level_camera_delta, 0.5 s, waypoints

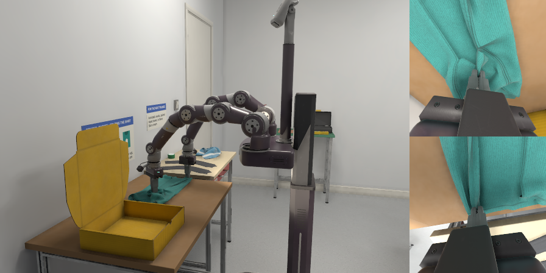R -106 549 1844, -1 100 0, -96 -1 29, 2. L -264 540 1553, -2 100 2, 61 2 -80, 5. Base. Camera 580, 0 16 99, 100 0 0

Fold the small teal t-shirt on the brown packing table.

R496502502499501499524 L488500499507500504506 B500500500
